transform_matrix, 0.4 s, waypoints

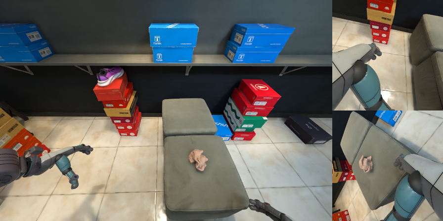R 359 -314 526, 24 94 -24, 66 -34 -67, 119, tips 21 -44 130, 30 160 131, 6 160 131. L 539 353 551, -9 -64 -76, -88 -30 36, 119, tips 21 44 130, 30 -159 131, 5 -160 132. Base. Head 0 42. Camera 303 0 1101, 74 0 -67, 0 -100 0
right matrix: 0.707 0.664 0.244 0.359 -0.007 -0.339 0.941 -0.314 0.707 -0.667 -0.235 0.526; gripper: 0.119; thumb: 0.021 -0.044 0.130; index: 0.030 0.160 0.131; middle: 0.006 0.160 0.131
left matrix: 0.456 -0.885 -0.094 0.539 -0.707 -0.296 -0.642 0.353 0.540 0.360 -0.761 0.551; gripper: 0.119; thumb: 0.021 0.044 0.130; index: 0.030 -0.159 0.131; middle: 0.005 -0.160 0.132
base: 0.000 0.000 0.000
head: 0.001 0.733

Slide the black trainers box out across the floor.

right matrix: 0.707 0.664 0.244 0.359 -0.007 -0.338 0.941 -0.314 0.707 -0.667 -0.234 0.525; middle: 0.006 0.159 0.132
left matrix: 0.456 -0.885 -0.096 0.540 -0.707 -0.294 -0.643 0.353 0.541 0.361 -0.760 0.551; middle: 0.006 -0.160 0.132
base: 0.005 -0.046 0.000
head: 0.004 0.735
